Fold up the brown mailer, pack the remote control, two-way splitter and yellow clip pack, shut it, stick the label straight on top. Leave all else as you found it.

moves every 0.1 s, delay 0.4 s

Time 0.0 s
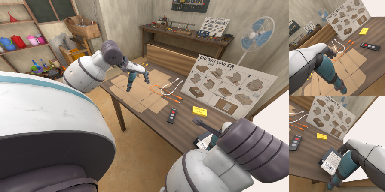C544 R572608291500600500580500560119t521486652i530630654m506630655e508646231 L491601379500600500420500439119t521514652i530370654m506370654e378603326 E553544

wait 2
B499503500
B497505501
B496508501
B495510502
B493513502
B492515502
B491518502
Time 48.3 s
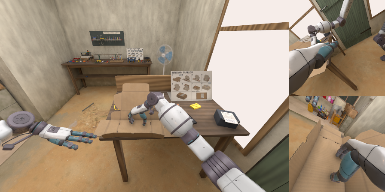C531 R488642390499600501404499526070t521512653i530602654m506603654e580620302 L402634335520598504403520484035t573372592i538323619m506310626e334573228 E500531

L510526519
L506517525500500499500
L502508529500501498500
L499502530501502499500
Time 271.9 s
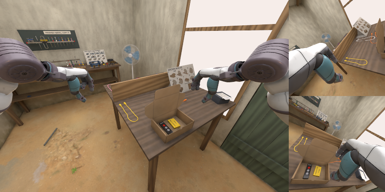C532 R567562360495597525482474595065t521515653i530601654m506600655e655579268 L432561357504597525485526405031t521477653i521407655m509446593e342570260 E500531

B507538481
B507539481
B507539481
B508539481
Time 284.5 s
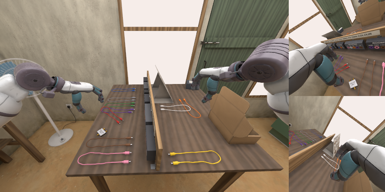C532 R567562360495597525482475595065t521515653i530601654m506600655e655579268 L429585362507599513433515427080t521489653i530389655m506388654e342576255 E500531

L498523506498517503500
L498524506498517503500m500501500
L498524506497517503500
L498524506497517503500e512506517
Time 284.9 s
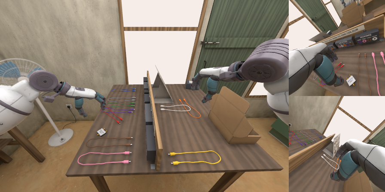C532 R567562360495597525482475595065t521515653i530601654m506600655e655579268 L428596365505600508416508447077t521489654i530392654m506391654e346581260 E500531

L498522506497516503500
L498519505498514502500
L500512502499508501500
hold
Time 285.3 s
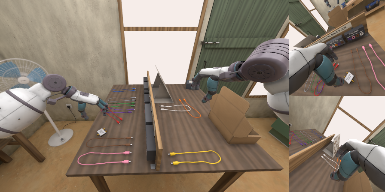C532 R567562360495597525482475595065t521515653i530601654m506600655e655579268 L427607367502600502404503474078t521491653i530393655m506392654e352585267 E500531

L500499500500500501500
hold
L500501500500501500500t500498500i500501500m500502500
L500506500500506500500t500496500i500504500m500505500
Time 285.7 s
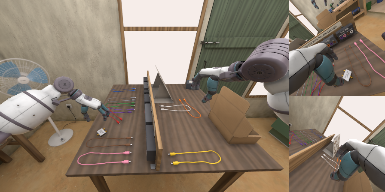C532 R567562360495597525482475595065t521515653i530601654m506600655e655579268 L426613368501600500401501486078t521491653i530393655m506392654e355587271 E500531

L500511500500511500500t500494500m500502500
L500513501500514500500t500499500i500501500
L499514501499515500500t500499500i500501500m500501500
L500514500499515501500t500493500i500505500m500504500
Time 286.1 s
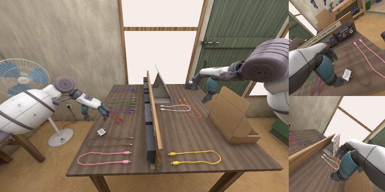C532 R567562360495597525482475595065t521515653i530601654m506600655e655579268 L426613368500600500401500488076t521490653i530394655m506393654e355588272 E500531

L500514500500515501500t500499500i500501500m500501500
L500514500500515500500t500501500m500501500
L500514500500515500500
L500514500500515501500
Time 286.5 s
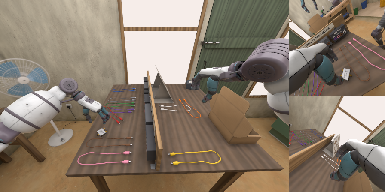C532 R567562360495597525482475595065t521515653i530601654m506600655e655579268 L426619368501600500400501509070t521487653i530397655m506396654e360590277 E500531

L500514501499515501500
L499514501499515501500
L500514500500515500500
L500515500500514500500e508499509
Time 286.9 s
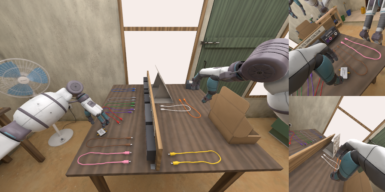C532 R567562360495597525482475595065t521515653i530601654m506600655e655579268 L426626368500600500406500535068t521486653i530397655m506397654e364592281 E500531

L500517500500512501500e505494509
L500518500500508501500e500492505
L500518500e499497502
L499518500500501500500e501503499
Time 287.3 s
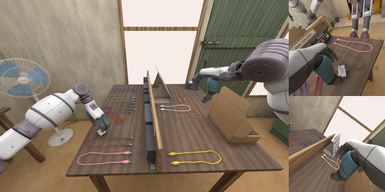C532 R567562360495597525482475595065t521515653i530601654m506600655e655579268 L426631369500600500415500553068t521486653i530397655m506398654e368593285 E500531

L500516500
L500510500
hold
hold
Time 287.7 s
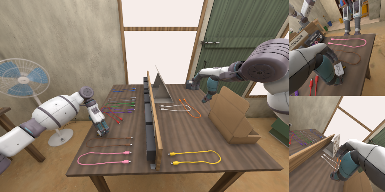C532 R567562360495597525482475595065t521515653i530601654m506600655e655579268 L426639369499600500421500561068t521486653i530397655m506398654e369591287 E500531

L499501499500503500500t500498500i500502500m500502500
L498501498500505500500t500495500i500505500m500505500
L499500498500504500500
Lt500495500i500505500m500505500
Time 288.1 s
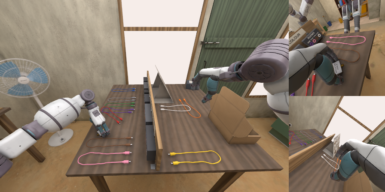C532 R567562360495597525482475595065t521515653i530601654m506600655e655579268 L426643369500600500421500561068t521486653i530397655m506398654e369592287 E500531

Lt500496500i500505500m500505500
Lt500496500i500505500m500505500
Lt500496500i500505500m500505500
Lt500496500i500505500m500505500
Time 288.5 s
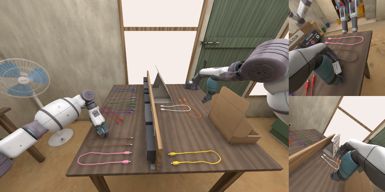C532 R567562360495597525482475595065t521515653i530601654m506600655e655579268 L425643368500600500424500565060t521482653i530402655m506403654e370592287 E500531

Lt500501500i500506500m500499500
L499501500t500495499i500503499m500501499
Lt501487499i500506499m500503499
Lt502481497i500509498m500506499
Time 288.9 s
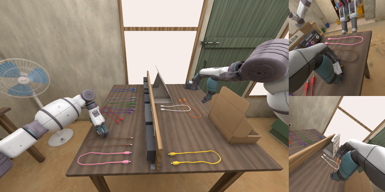C532 R567562360495597525482475595065t521515653i530601654m506600655e655579268 L425643368500600500424500565052t521480653i529407655m506408655e370592287 E500531

L500499500
L500491500t501483497i500512498m500507499
L500480501
L501467501e493480504
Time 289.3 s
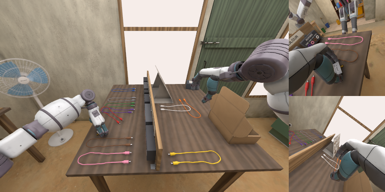C532 R567562360495597525482475595065t521515653i530601654m506600655e655579268 L425643368500600500424500565050t521479653i530408655m506408654e370592287 E500531

L501458500e490471506
L500452500500499500500e491474505
L501452500500496500500e491474504
L503455500500491500500e489473500
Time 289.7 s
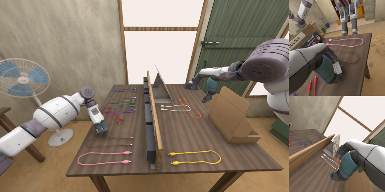C532 R567562360495597525482475595065t521515653i530601654m506600655e655579268 L425635368500600500424500565050t521478653i530408655m506408655e368588288 E500531

L504459500500486499500e488478495
L505469500500483498500e488488491
L506478500501482498500
L506481500501482498500
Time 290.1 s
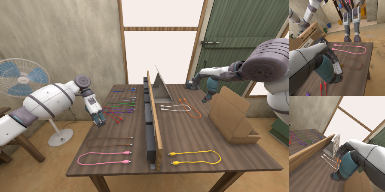C532 R567562360495597525482475595065t521515653i530601654m506600655e655579268 L426612368499600500418499557050t521478653i530408655m506408655e364576289 E500531

L506481500501481498500
L505481500501481498500
L506481500501482498500
L506481499501482498500
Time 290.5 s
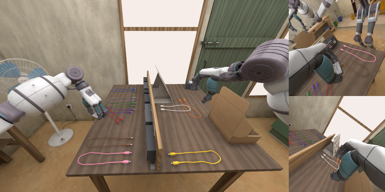C532 R567562360495597525482475595065t521515653i530601654m506600655e655579268 L429603368501600501407501537050t521478653i530408655m506408655e359572285 E500531

L506481499501481498500
L505481500501481498500
L505482500501482498500
L506481500501482498500
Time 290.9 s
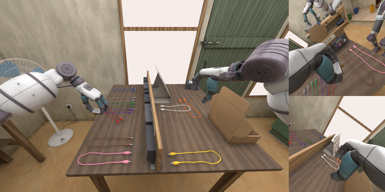C532 R567562360495597525482475595065t521515653i530601654m506600655e655579268 L432593368503600503400502506050t521478653i530408655m506408655e354570280 E500531

L506481500501481499500
L506481499501481499500
L506480499501482498500
L506480500501482498500
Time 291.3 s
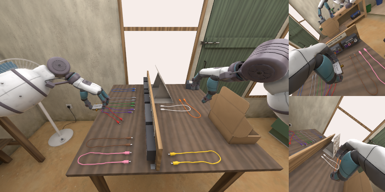C532 R567562360495597525482475595065t521515653i530601654m506600655e655579268 L434586368504600505402504481050t521478653i530408655m506408655e350567275 E500531

L506481500501482499500
L506482500501481499500
L507481499502481498500
L508482499502482498500
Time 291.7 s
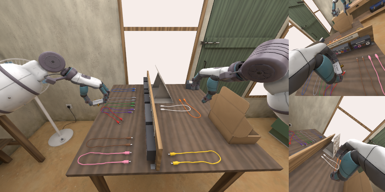C532 R567562360495597525482475595065t521515653i530601654m506600655e655579268 L437577368504600507413507451050t521478653i530408655m506408655e347564272 E500531

L510484499501482499500
L513486500501482499500
L516488500501481499500
L519491500501481499500
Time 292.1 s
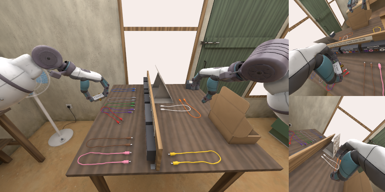C532 R567562360495597525482475595065t521515653i530601654m506600655e655579268 L439570368504599509428509432050t521478653i530408655m506408655e346561270 E500531

L520491500501482499500
L521492499501482499500e513494520
L521493499501481499500
L522493499501481499500
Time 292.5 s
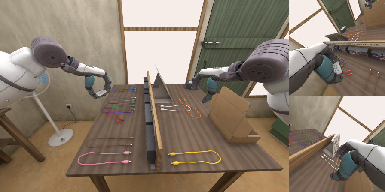C532 R567562360495597525482475595065t521515653i530601654m506600655e655579268 L446565368503599511450511414050t521478653i530408655m506408655e349559275 E500531

L522493500501482499500
L521493500501483499500e520488525
L517494500500485500500e518485522
L510496499500491500500
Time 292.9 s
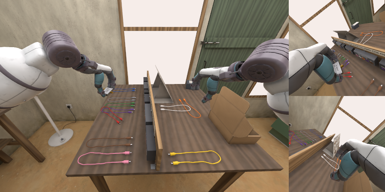C532 R567562360495597525482475595065t521515653i530601654m506600655e655579268 L456561368501599513480513403050t521478653i530408655m506408655e355557285 E500531

L504498500
hold
hold
hold
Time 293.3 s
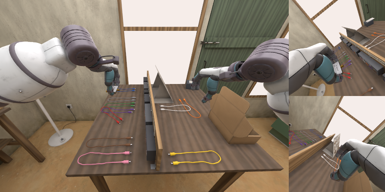C532 R567562360495597525482475595065t521515653i530601654m506600655e655579268 L462559368500599514498514401050t521478653i530408655m506408655e362553294 E500531

hold
hold
B500498500
B499497501
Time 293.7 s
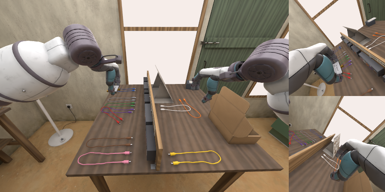C532 R567562360495597525482475595065t521515653i530601654m506600655e655579268 L462559368500599514497514401050t521478653i530408655m506408655e363553294 E500531

B499496502
B498494502
B498492502
B498490503
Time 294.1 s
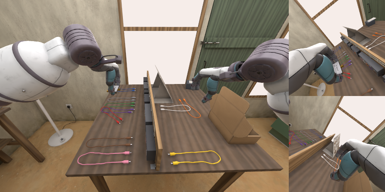C532 R567562360495597525482475595065t521515653i530601654m506600655e655579268 L462559368500599514497514401050t521478653i530408655m506408655e363553294 E500531

B497489503
B496488504
B496487504
B496485505
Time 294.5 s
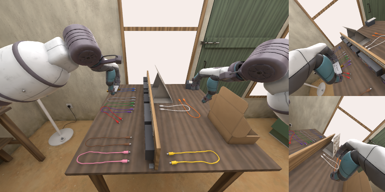C532 R567562360495597525482475595065t521515653i530601654m506600655e655579268 L462559368500599514497514401050t521478653i530408655m506408655e363553294 E500531

B496483505
L501500500i500511498m500507497 B496482505
B495480505
B495479506
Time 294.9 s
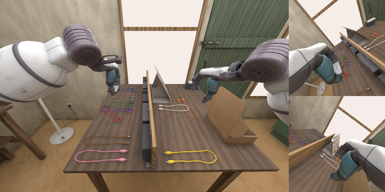C532 R567562360495597525482475595065t521515653i530601654m506600655e655579268 L462559368500599514497514401050t521478653i530408655m506408655e362553295 E500531

B494478507
B494477507
B493475508
B493474508
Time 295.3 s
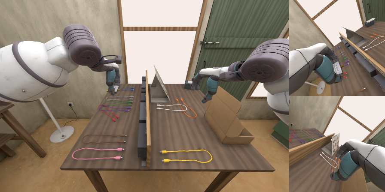C532 R567562360495597525482475595065t521515653i530601654m506600655e655579268 L462559368500599514497514401050t521479653i530409655m506408654e363553294 E500531

B493472508
B493471508
B493470509
B492470509
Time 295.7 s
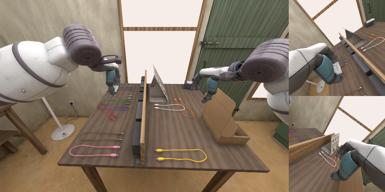C532 R567562360495597525482475595065t521515653i530601654m506600655e655579268 L462559368500599514497514401050t521479653i530409655m506408654e363553294 E500531

B492469510
B492468510
B492466510
B491465510
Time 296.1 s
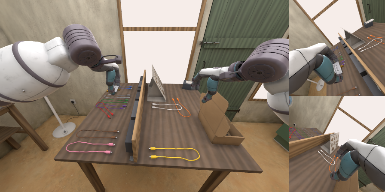C532 R567562360495597525482475595065t521515653i530601654m506600655e655579268 L462559368500599514497514401050t521479653i530409655m506408654e362553294 E500531

B491464511
B491464511
B491463511
B490463511
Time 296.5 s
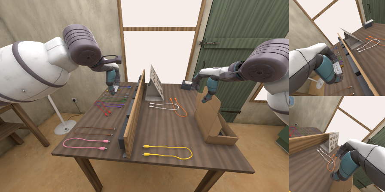C532 R567562360495597525482475595065t521515653i530601654m506600655e654579268 L462559368500599514497514401050t521479653i530409655m506408654e361553295 E500531

B490462512
B490461512
B490461512
B490460511
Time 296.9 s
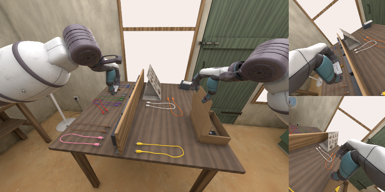C532 R567562360495597525482475595065t521515653i530601654m506600655e655579268 L462559368500599514497514401050t521479653i530409655m506408654e363553294 E500531

B490460512
B490460512
B490459512
B490459512
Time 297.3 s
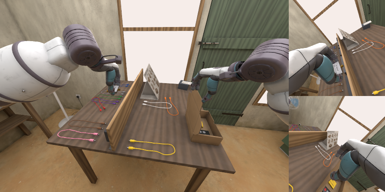C532 R567562360495597525482475595065t521515653i530601654m506600655e653579268 L462559368500599514497514401050t521479653i530409655m506408654e361553295 E500531

B489459513
B489459513
B490458512
B490458512
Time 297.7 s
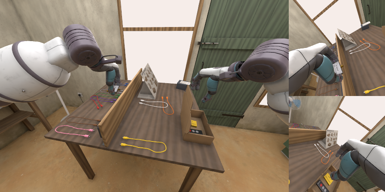C532 R567562360495597525482475595065t521515653i530601654m506600655e655579268 L462559368500599514497514401050t521479653i530409655m506408654e363553294 E500531

Lt499483497m501507499 B490459512
B489459513
B489459512
B490459512
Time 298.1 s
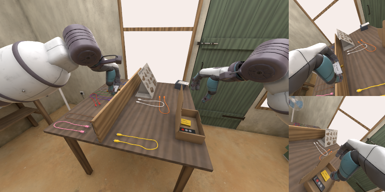C532 R567562360495597525482475595065t521515653i530601654m506600655e655579268 L462559368500599514497514401050t521479653i530409655m506408654e363553294 E500531

B490460512
Lt502483498 B490460512
B490460512
B490461512
